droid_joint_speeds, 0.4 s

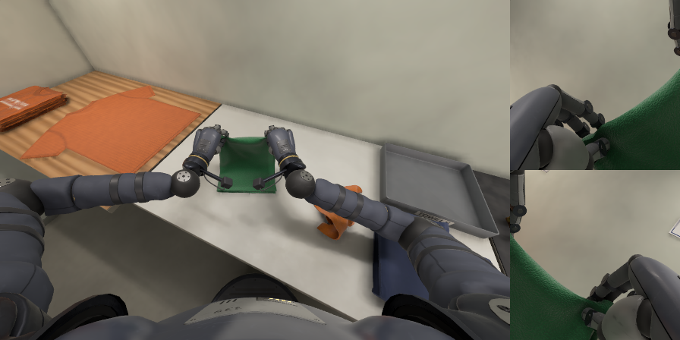R joints 39 35 -63 121 -30 -58 69, 574 -48 170, 78 15 -61, 57 21 79, 1, tips 18 45 122, 19 63 127, 5 58 127, -13 49 122, -28 51 110. L joints 67 51 -96 123 -31 -62 98, 578 114 168, 78 -15 -61, -57 20 -79, 1, tips 20 -44 122, 27 -61 127, 3 -58 125, -13 -52 122, -27 -53 109. Torso joints 662. Base. Head 0 52. Camera 126 0 567, 62 0 -78, 0 -100 0

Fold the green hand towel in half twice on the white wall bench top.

[0.07, -0.03, -0.04, -0.23, 0.17, 0.11, 0.07, 1.00, 0.000, 0.000, 0.000, 0.000, 0.000, 0.000, 0.000, 0.000, 0.000, 0.000, 0.000, 0.000, 0.000, 0.000, 0.000, 0.01, -0.08, -0.01, -0.24, 0.19, 0.18, 0.03, 1.00, 0.000, 0.000, 0.000, 0.000, 0.000, 0.000, 0.000, 0.000, 0.000, 0.000, 0.000, 0.000, 0.000, 0.000, 0.000, 0.000, 0.000, 0.000, 0.000, 0.00, 0.00]
